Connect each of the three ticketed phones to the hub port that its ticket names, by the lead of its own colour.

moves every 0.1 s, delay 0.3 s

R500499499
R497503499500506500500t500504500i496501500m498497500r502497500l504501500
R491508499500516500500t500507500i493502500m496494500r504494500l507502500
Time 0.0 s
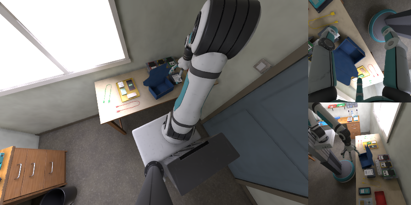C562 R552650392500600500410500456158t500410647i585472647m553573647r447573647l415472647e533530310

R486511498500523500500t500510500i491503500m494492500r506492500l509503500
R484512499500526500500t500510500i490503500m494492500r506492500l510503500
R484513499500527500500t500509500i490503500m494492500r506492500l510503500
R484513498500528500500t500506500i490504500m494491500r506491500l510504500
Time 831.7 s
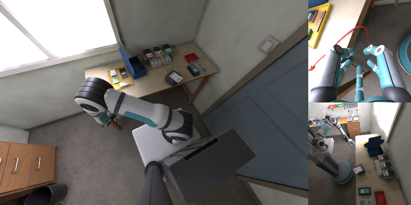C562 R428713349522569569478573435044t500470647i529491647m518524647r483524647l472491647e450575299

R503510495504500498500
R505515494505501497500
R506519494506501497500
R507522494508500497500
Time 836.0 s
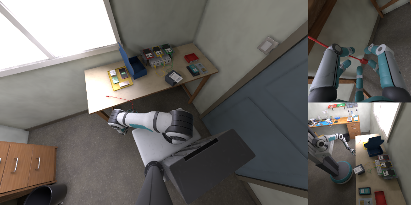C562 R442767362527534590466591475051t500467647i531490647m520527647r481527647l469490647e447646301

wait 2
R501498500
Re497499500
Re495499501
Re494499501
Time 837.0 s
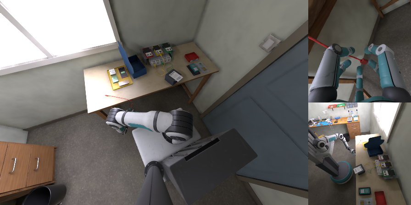C562 R442762362526534590466591475051t500467647i531490647m520527647r481527647l469490647e446641301

Re496500500
Re497500500
Re497501500
Re498502500
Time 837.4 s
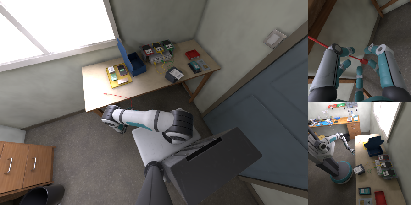C562 R442753362526535590466591475051t500467647i531490647m520527647r481527647l469490647e443631302

R501500500e499502499
Re500501500
R501500499
hold
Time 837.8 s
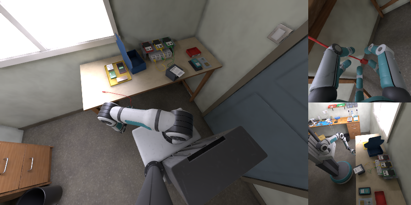C562 R442747362526534590466591475051t500467647i531490647m520527647r481527647l469490647e442625302

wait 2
R501500501
R500501501
R500502502499500500500
R500502503498501501500
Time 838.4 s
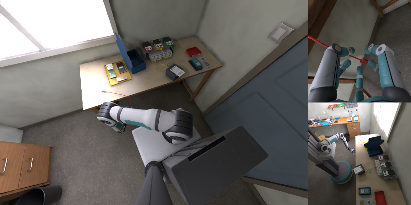C562 R442746362527534590466591475051t500467647i531490647m520527647r481527647l469490647e442624302

R500502504498501501500
R500503505498500500500
R501502505498500500500
R502501505498500500500
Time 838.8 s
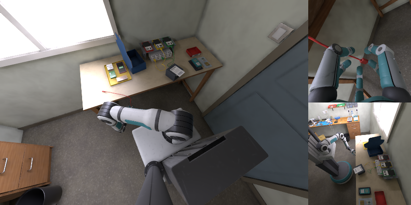C562 R442748363527536589465590474051t500467647i531490647m520527647r481527647l469490647e442625303

R502500505499499499500
R502499505500499498500
R502498504
R502498503500500499500
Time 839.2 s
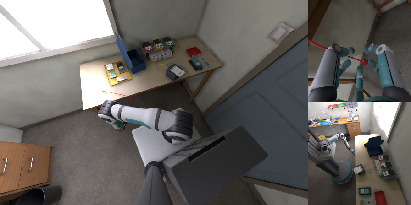C562 R442749365527538588466590472051t500467647i531490647m520527647r481527647l469490647e443624305

R502498502
hold
R501499501
hold
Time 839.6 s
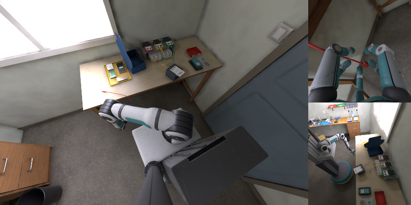C562 R442749367527538588468590471051t500467647i531490647m520527647r481527647l469490647e443625306

hold
hold
hold
R501499500499495499500
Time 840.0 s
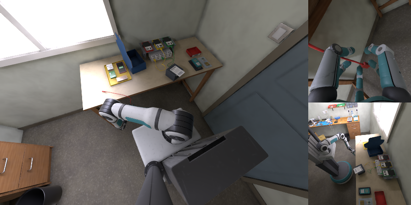C562 R442748367528538588468590471051t500467647i531490647m520527647r481527647l469490647e443624307

R501499500499491498500t500502500i498501500m499498500r501498500l502500500
R501500500499492497500
R500501499499495498500t500504499i495502498m496495498r503495498l506502498
R500501499499497499500t500501500i499500500m499499500r501499500l502501500
R500501499500499499500i499500500m499499500r501499500l501500500
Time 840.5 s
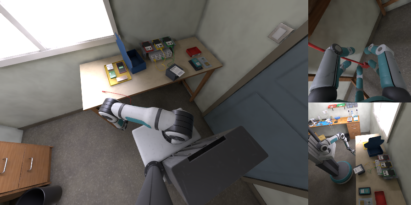C562 R442749368521538590474591467048t500468647i530490647m519526647r481526647l470490647e443624307

R501500500t500503499i495501499m497496499r503496499l504501499
Rt500501500i500500501m500499500r500500501l501500500
Rt500501500i499501500m499499500r501499500l502501500
Rt500504499i496502498m497496498r503496498l505502498
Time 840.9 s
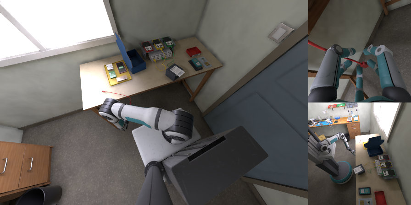C562 R442749367519538590476591466043t500470646i528491646m517524646r483523646l473491646e443624307

Rt500508497i490503495m494492495r507491495l510503495
Rt500500501i501500501m501501501r499501501l498499501
Rm502504502r498504502
Ri506498503m502507503r498507503
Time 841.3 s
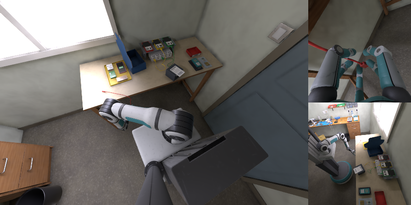C562 R442749367519538590476591466037t500473646i525492645m516521645r484521645l476492645e443624307

Rm501504501r499503501
Rt500499500m500501500r500501500
hold
Rt500501500r500499500l501500500
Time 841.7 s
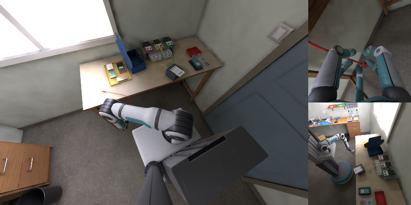C562 R442749367519538590476591466042t500472647i527491647m517524647r483524647l474491647e443624307

Rt500505500i496501500m498497500r502496500l504501500
Rt500508500i493502500m496494500r504493500l507503500
Rt500510500i490503500m494492500r506491500l510503500
Rt500506500i489504500m493490500r501500500l511504500
Rt500506500i495502500m497498500r500502499l506502500
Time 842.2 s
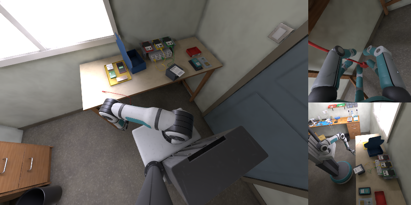C562 R442749367519538590476591466038t500474647i526492647m516523647r484522647l475492647e443624307

Rt500505500i495502500m499502499l505502500
Rt500504498i496501497m495496496r508493497l504501497
Rt500506496i491503494m491490494r512487494l509503494
Rt500509494i486504491m487484491r515483491l514505491
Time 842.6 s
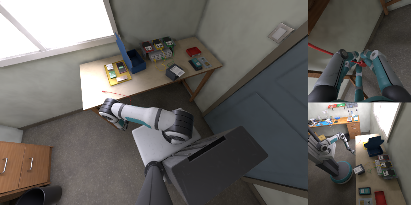C562 R442749367519538590476591466027t500484647i516495647m514517648r483520647l485495647e443624307

Rr514486491
Rl510503494
hold
R501500500
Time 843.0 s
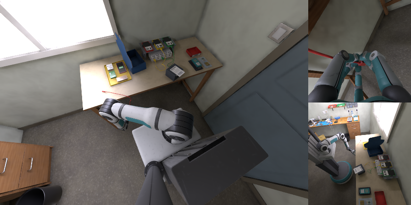C562 R442749367519538590476591466015t500489644i510496643m513509645r486513646l491497644e443624307

hold
R501501500
hold
hold
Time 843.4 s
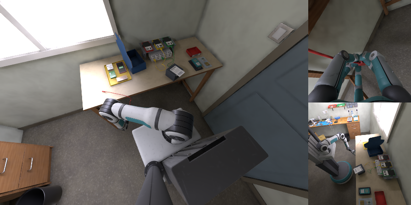C562 R442750368519538590476591466015t500489644i510496643m513509645r486512646l491497644e443624307

R501500500
R501501500
hold
hold
hold
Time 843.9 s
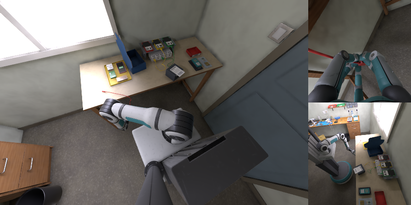C562 R442750368519538590476591466015t500489644i510496643m513509645r486512646l491497644e444625307

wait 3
Ri492503495m490492493r512489492l509503494
Rt500498499i499501498m495498496r507496495l501500498
Rt500486502i512496502m502509500r499506499l487496502
Rt500479503i520494503m507516502r495513501l479493503
Ri520494503m508517502r494514501l478493503
Rt500490501m505515502r495513501l486496502
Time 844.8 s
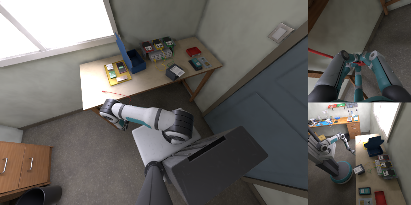C562 R442750368519538590476591466015t500489644i510496643m514509645r486512646l491497644e444625307

Rm501506501r498505500l494498501
Rm499502500
R501498499501500501500m499499500r501499500
R502495498504503503500
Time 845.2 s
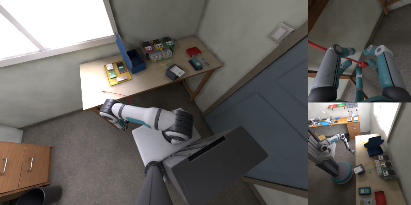C562 R442750368519538590476591466050t500468647i530490646m521527647r480527646l469490646e444625307

R502492497508505504500
R501493497509504503500
R500496497507501500500
R501499498506501499500
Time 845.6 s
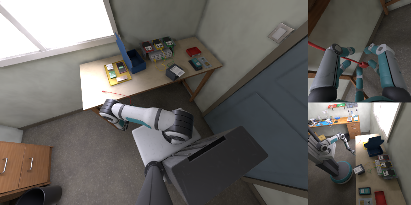C562 R442749367521535591473592471050t500467646i532489646m520527647r480527646l468490647e443627306

R501500499505501499500
hold
hold
hold
